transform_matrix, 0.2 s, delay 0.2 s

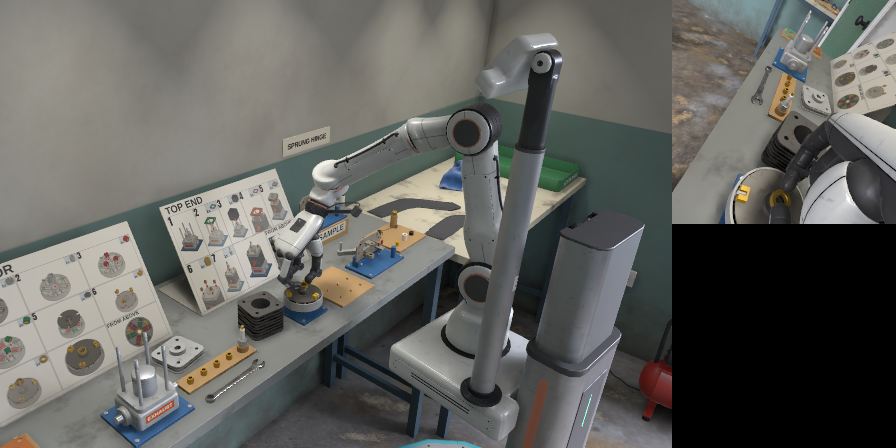R 451 239 78, -8 -5 -100, 3 100 -5, 6, tips 25 47 155, 26 84 156, 9 64 89, -14 61 80, -31 59 72. Base. Camera -521 1084 875, 64 -63 -43, -68 -73 5
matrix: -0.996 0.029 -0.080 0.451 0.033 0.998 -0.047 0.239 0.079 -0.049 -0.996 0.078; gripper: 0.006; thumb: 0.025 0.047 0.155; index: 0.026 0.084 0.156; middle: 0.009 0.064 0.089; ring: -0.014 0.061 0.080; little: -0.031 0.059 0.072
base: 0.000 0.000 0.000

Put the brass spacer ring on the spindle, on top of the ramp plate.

matrix: -0.996 0.029 -0.082 0.451 0.033 0.998 -0.048 0.239 0.081 -0.050 -0.995 0.072; gripper: 0.000; thumb: 0.026 0.057 0.150; index: 0.027 0.075 0.152; middle: 0.009 0.063 0.090; ring: -0.015 0.061 0.080; little: -0.030 0.059 0.073
